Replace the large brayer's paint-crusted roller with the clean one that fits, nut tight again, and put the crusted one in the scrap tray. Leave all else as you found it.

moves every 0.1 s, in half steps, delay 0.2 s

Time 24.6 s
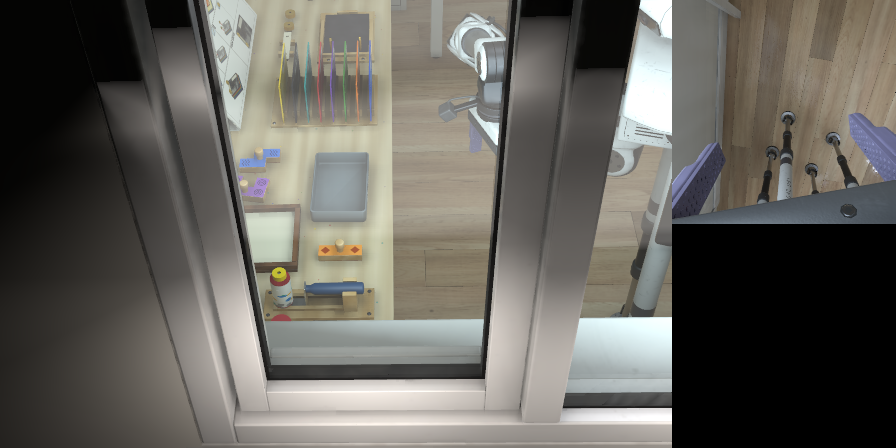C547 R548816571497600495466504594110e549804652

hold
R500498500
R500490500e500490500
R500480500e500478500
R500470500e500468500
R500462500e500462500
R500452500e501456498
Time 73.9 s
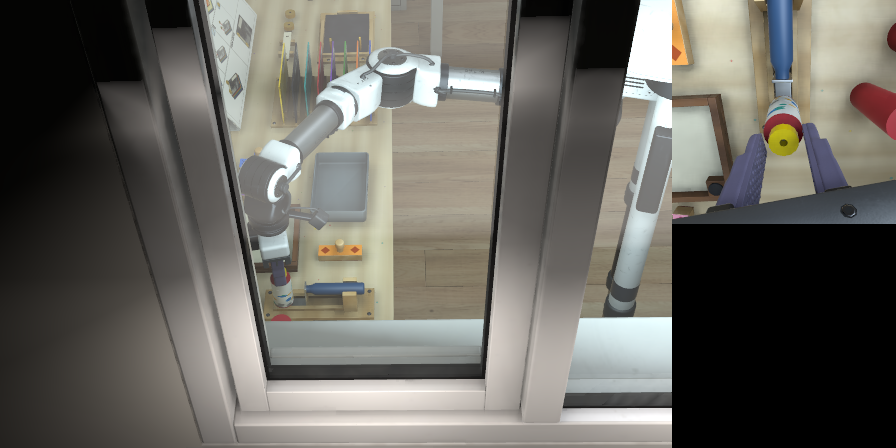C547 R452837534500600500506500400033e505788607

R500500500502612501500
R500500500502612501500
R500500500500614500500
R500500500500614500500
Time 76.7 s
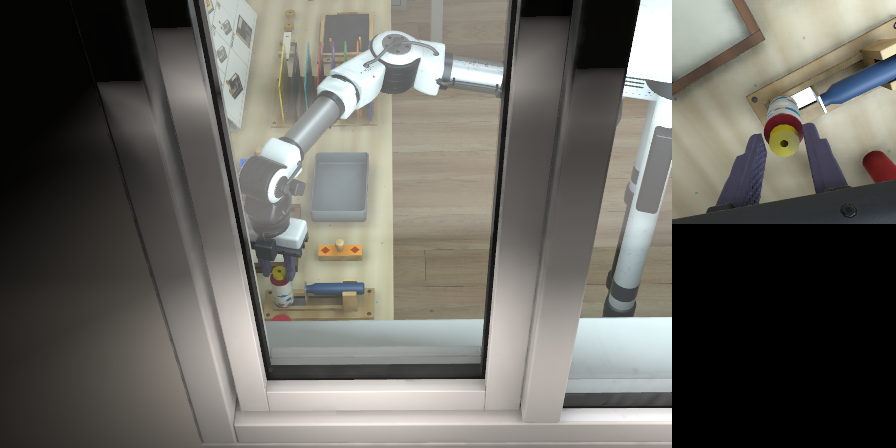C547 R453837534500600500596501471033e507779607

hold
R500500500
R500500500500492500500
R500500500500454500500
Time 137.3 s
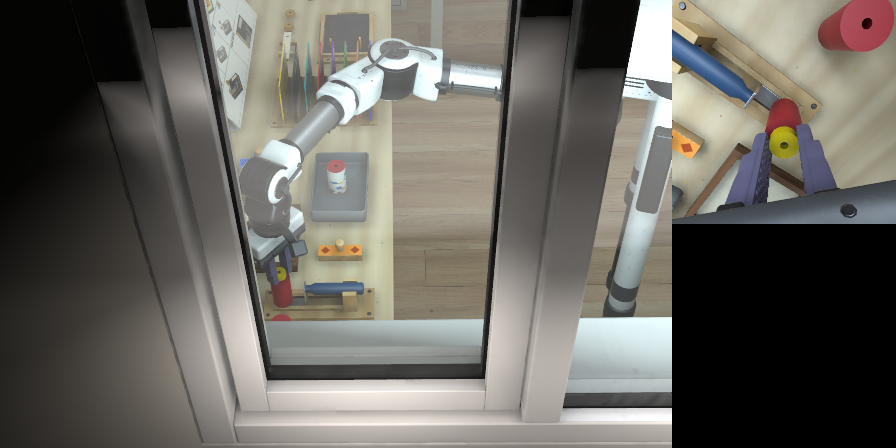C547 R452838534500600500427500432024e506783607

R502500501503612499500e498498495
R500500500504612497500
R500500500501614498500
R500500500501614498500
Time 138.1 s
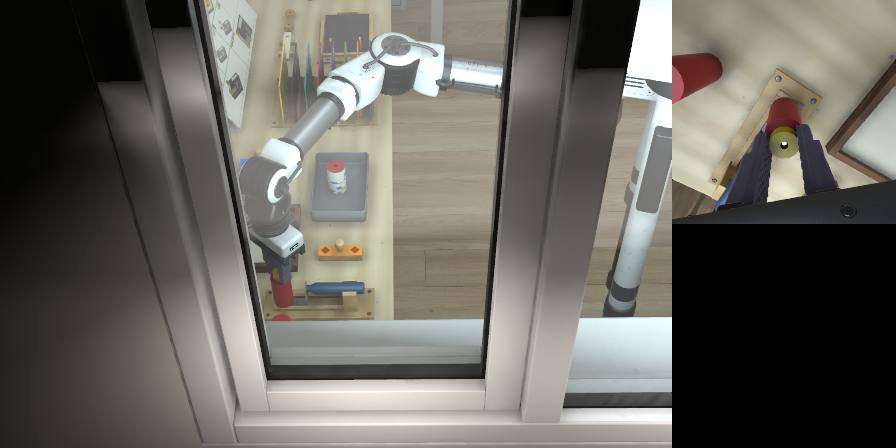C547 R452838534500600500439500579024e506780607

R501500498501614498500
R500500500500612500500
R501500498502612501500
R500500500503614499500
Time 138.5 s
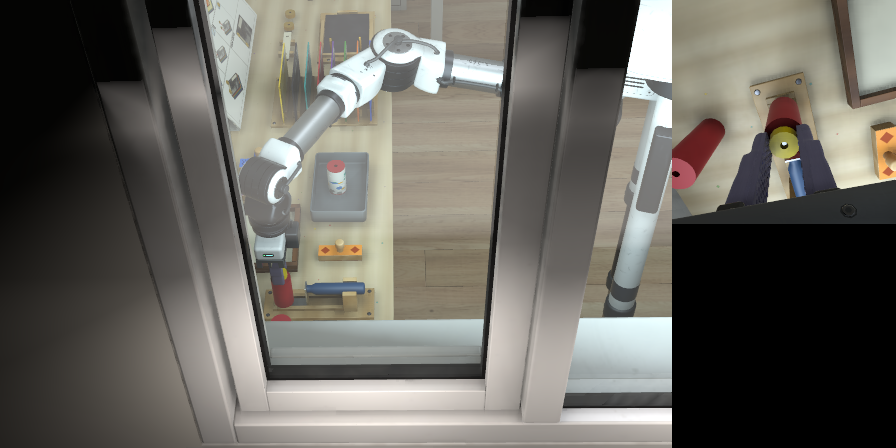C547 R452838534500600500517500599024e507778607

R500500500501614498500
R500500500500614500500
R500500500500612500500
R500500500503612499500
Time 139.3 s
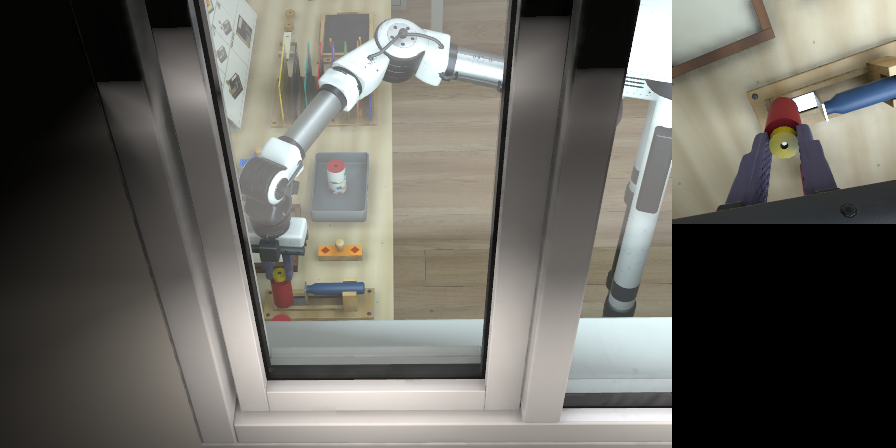C547 R453838534500600500597500477024e508771605

hold
hold
R500500500500456500500
R500500500500410500500
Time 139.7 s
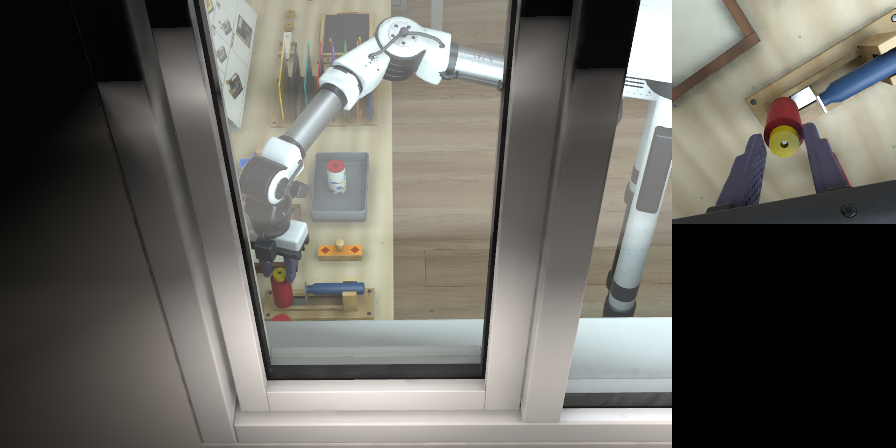C547 R453838534499600500594501466034e508771605

R500500500498392499500
R499500502498392499500
R500500500500390500500
R500500500499390502500
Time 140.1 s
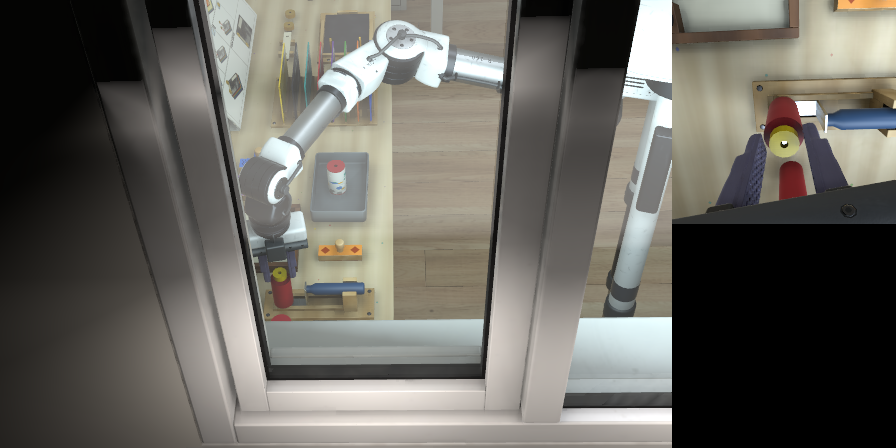C547 R453838534500600500597500526034e508773606

R501500498497390501500
R499502502498390499500
R500500500500390500500
R500500500499392502500
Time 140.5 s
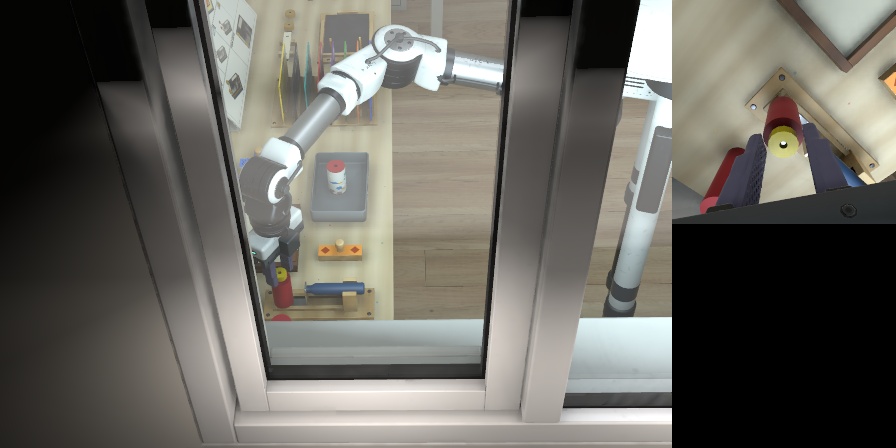C547 R453838534500600500548500588034e507776607

R500500500497392501500
R500500500498390499500
R500500500500390500500
R501500498497392501500
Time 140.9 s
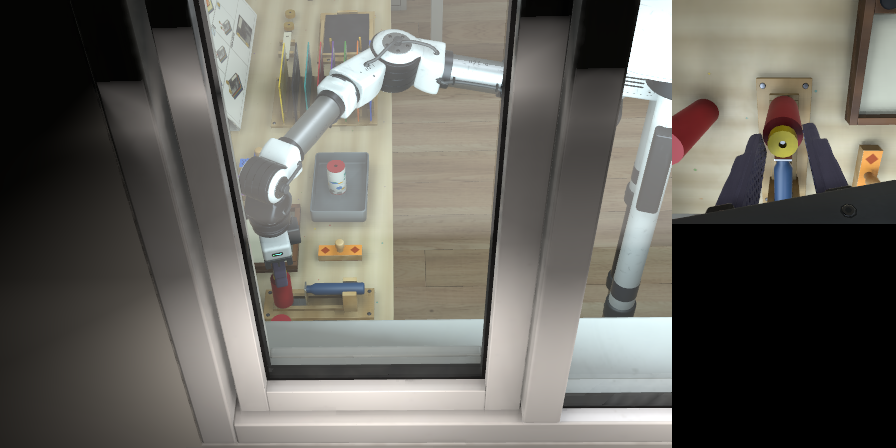C547 R453838534500600500471500596034e507779607

R500500500498392499500
R499500502500390500500
R500500500497390501500
R501500498497390501500
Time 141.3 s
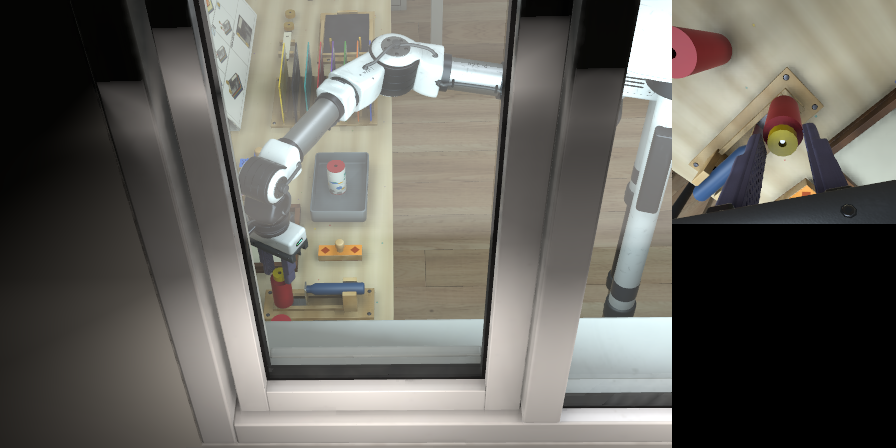C547 R452838534500600500411500546034e506781607

R500500500500392500500
R500500500500392500500
R500500500498390499500
R500500500498390499500
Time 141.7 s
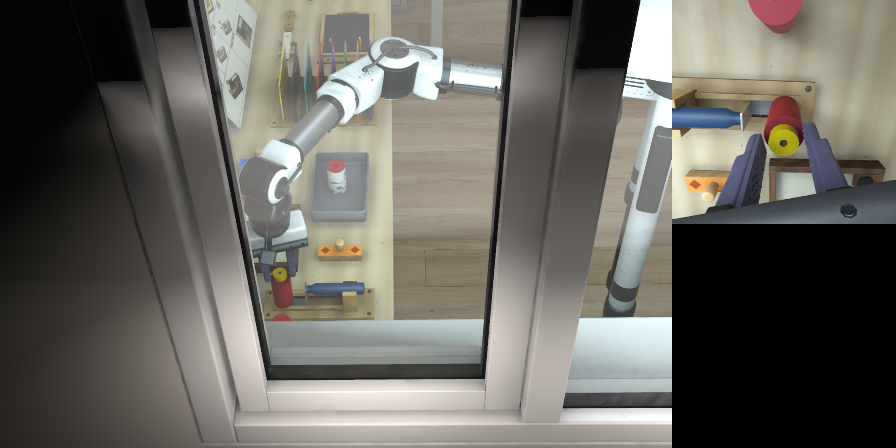C547 R453838534500600501405500468034e506783607

R500500500497392501500
R500500500497398501500
R500500500500434500500
hold
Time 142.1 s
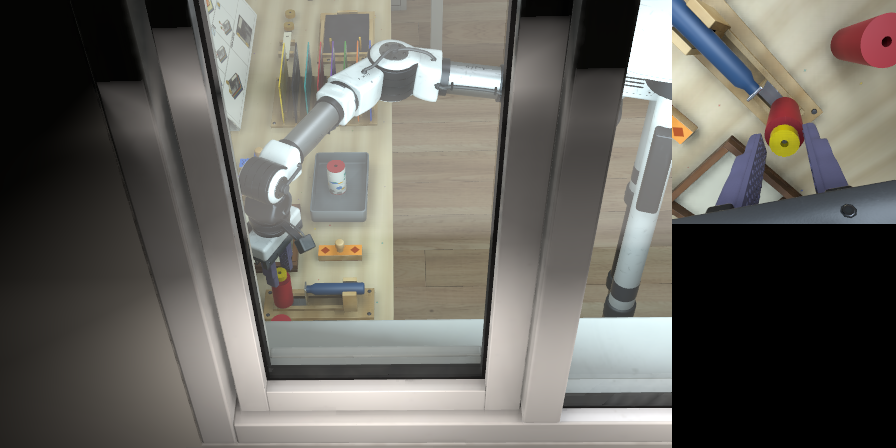C547 R453838534500600500456500410034e506784607

R500502500
R499500502500500500466
R500500500
hold
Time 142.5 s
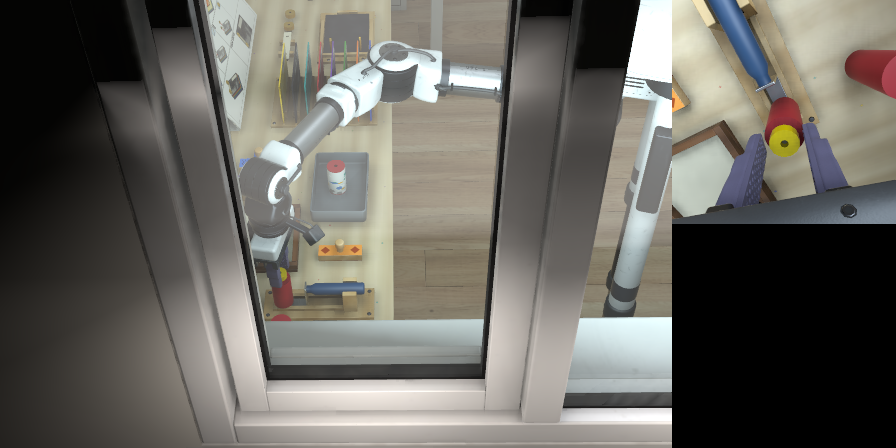C547 R453838534500600500475500403034e506785607

hold
hold
hold
R500500500500508500500
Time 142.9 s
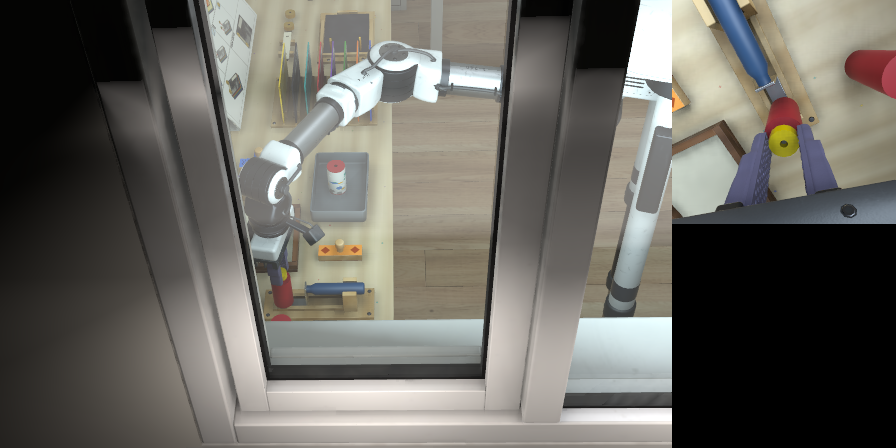C547 R453838534500600500475500403024e506785607

R500500500500546500500
R500500500500588500500
R500500500502610501500
R500500500503612499500
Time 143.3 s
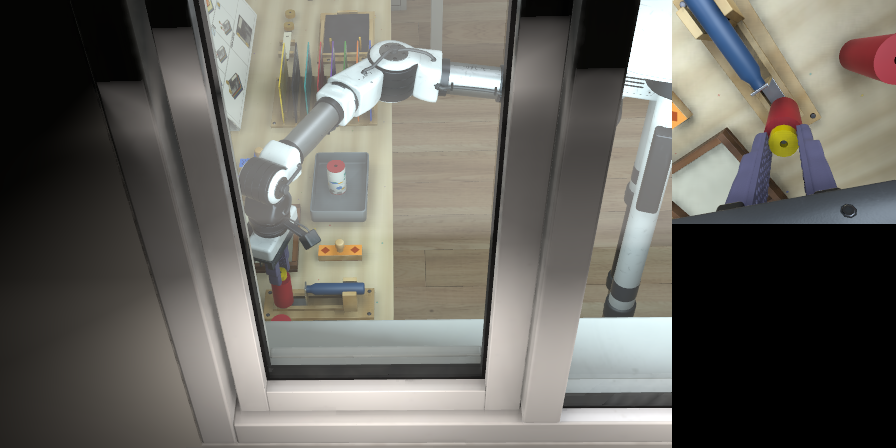C547 R453838534500600500454500411024e506785607

R500500500501612498500
R500500500500614500500
R500500500502614501500
R500500500503614499500
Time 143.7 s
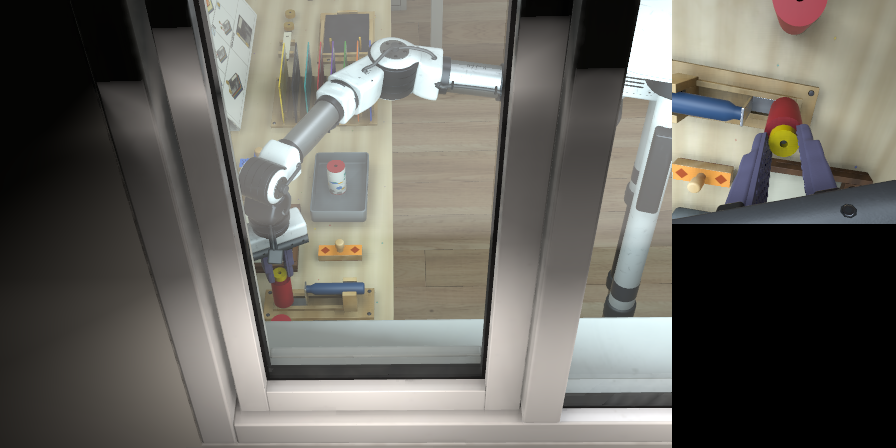C547 R453838534500600500404500473024e506783607

R500500500503612499500
R500500500501612498500
R500500500501614498500
R500500500503614499500
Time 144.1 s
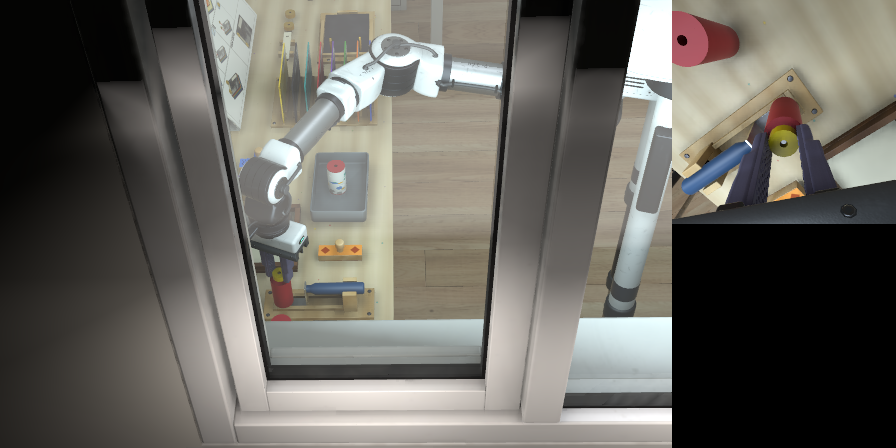C547 R452838534500600500415500553024e506781607

R500500500503614499500e501496498
R500500500503612499500
R500500500500612500500
R500500500502614501500
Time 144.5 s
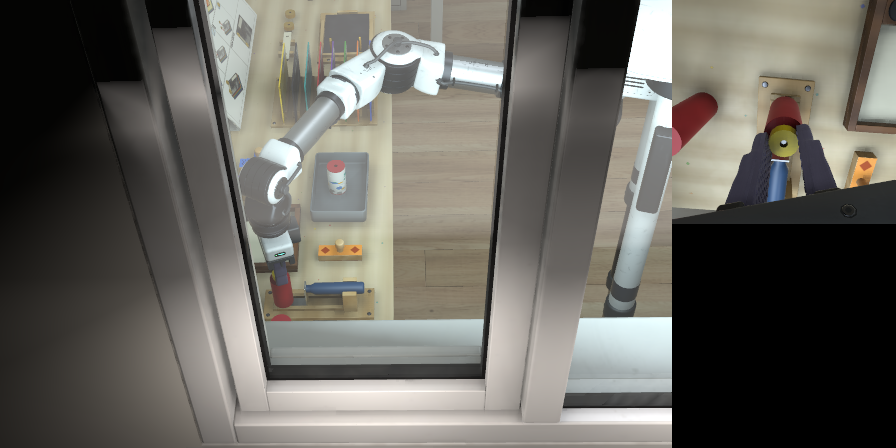C547 R452838534500600500482500598024e507779607

R502500501503614499500
R500500500501614498500
R500500500501614498500
R500500500501614498500
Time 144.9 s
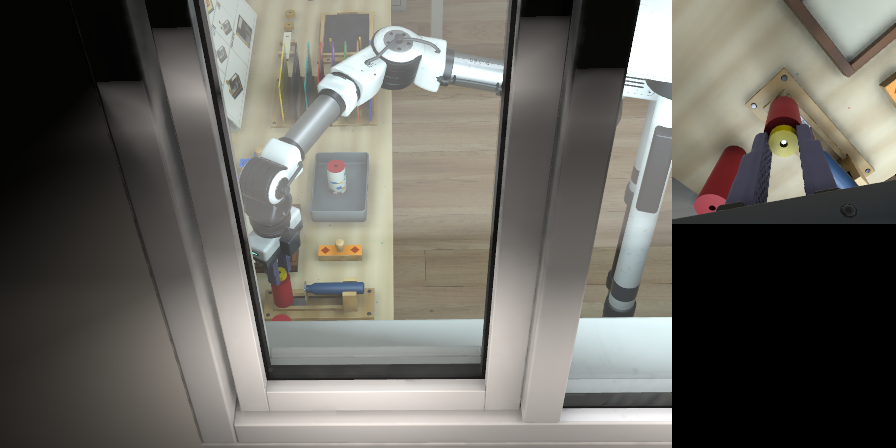C547 R452838534499600500560500580024e507777607

R501500498501612498500
R501500498501606498500
R500500500502568501500
R499500502502526501500
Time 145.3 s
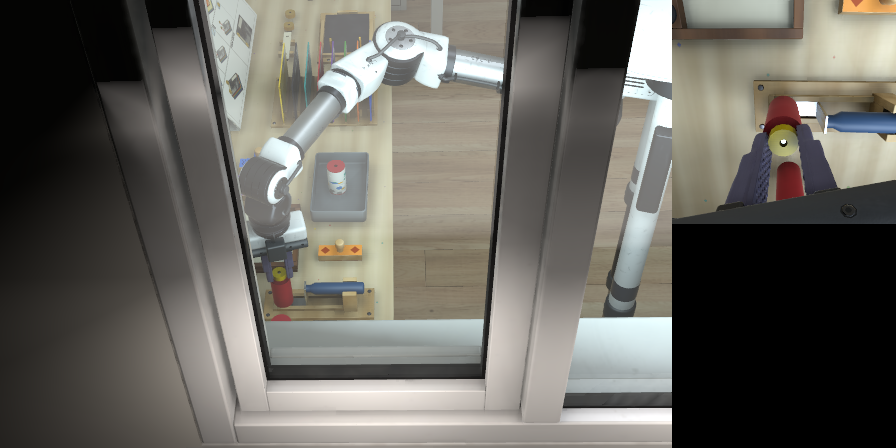C547 R453838534500600500599500511024e508774606

hold
hold
R500500500500526500500
R500500500500548500500
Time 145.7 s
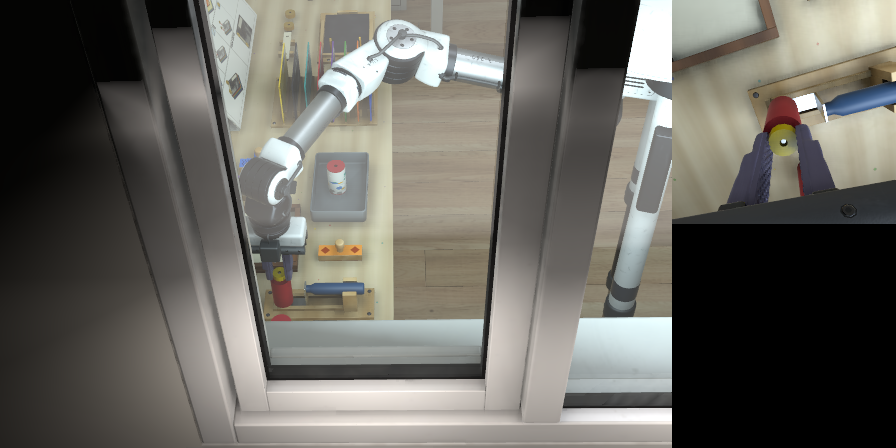C547 R452838534500600500600500491022e508773606

R500500500500540500500
hold
hold
hold
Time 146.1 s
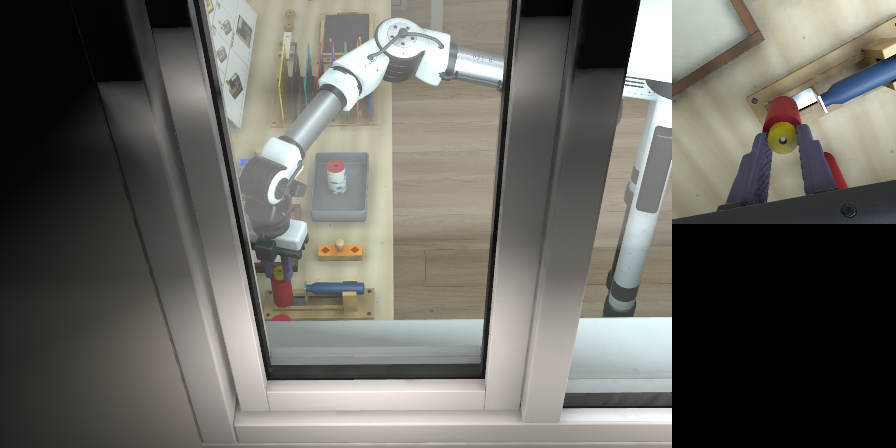C547 R452838534499600500595501469023e508772605

R502500501501502498523
hold
hold
hold
R500500500
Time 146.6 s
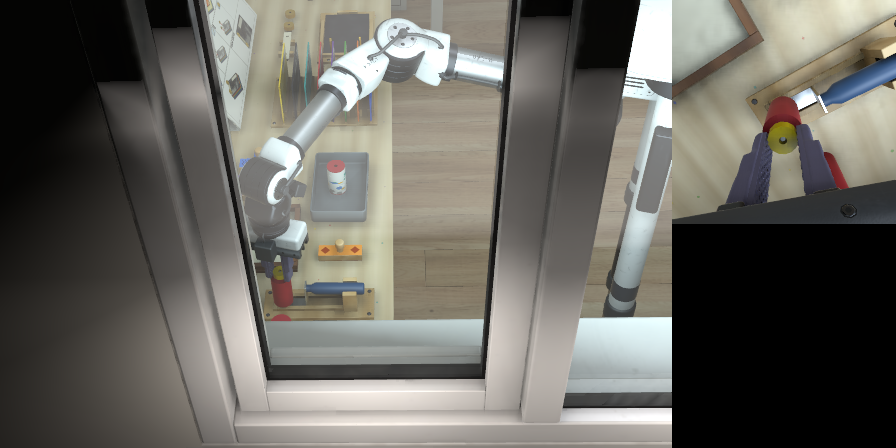C547 R452838534500600500595500469025e508772605

hold
R500492500
R500476500
R504452502500500500505
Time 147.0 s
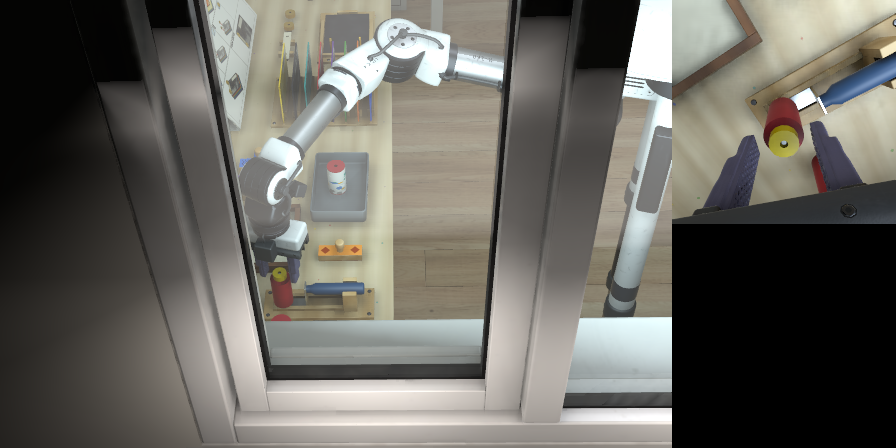C547 R453838534500600501595500469046e508772605

R512430503
R522420510500500500518
R537424515
R539438516500500500511
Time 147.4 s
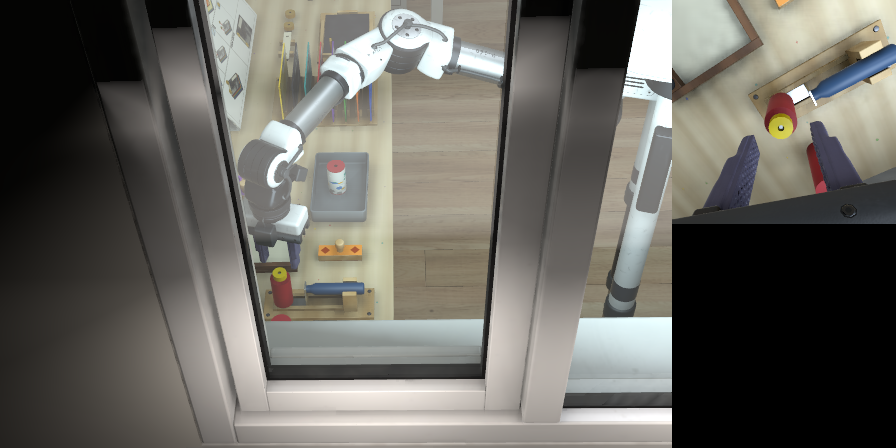C547 R454826534500600500595500468052e510767606

R531456515
R518476509
R507492503
R502498501
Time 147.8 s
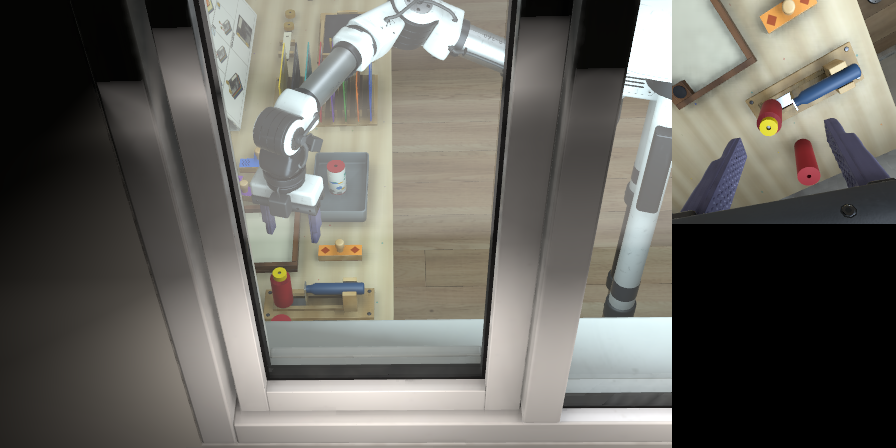C547 R461815538499600500595501468070e514759611

hold
hold
hold
hold
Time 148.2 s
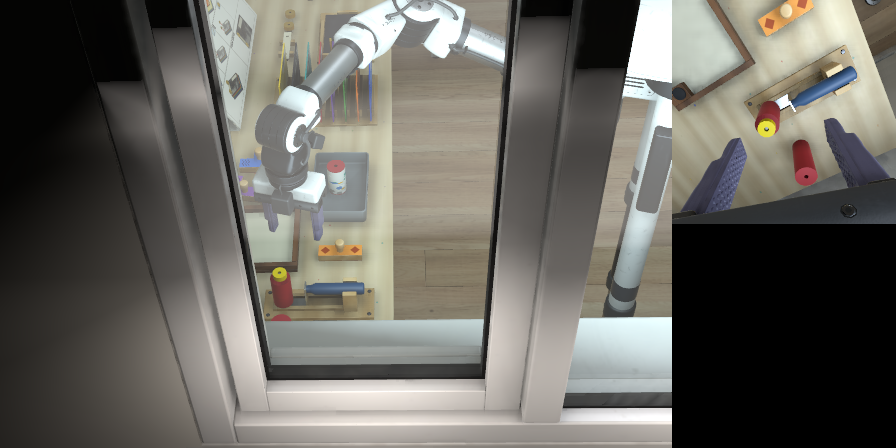C547 R462814538500600500595500468070e514758612

hold
hold
hold
hold
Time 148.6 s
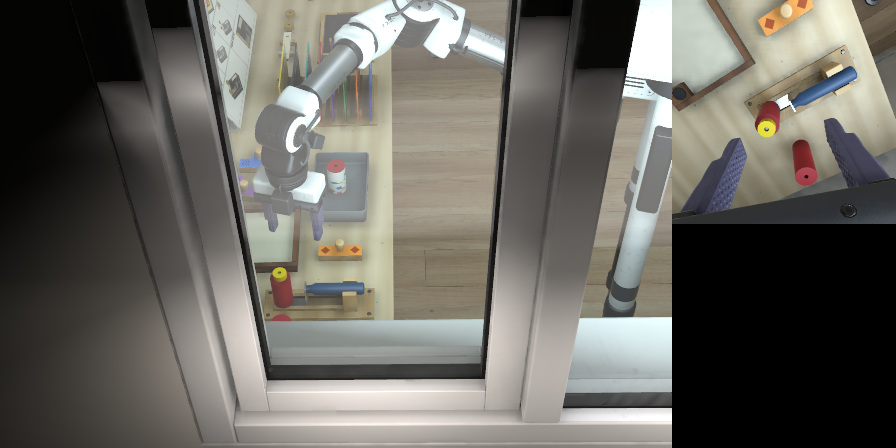C547 R462814538500600500595500468070e514758612

done
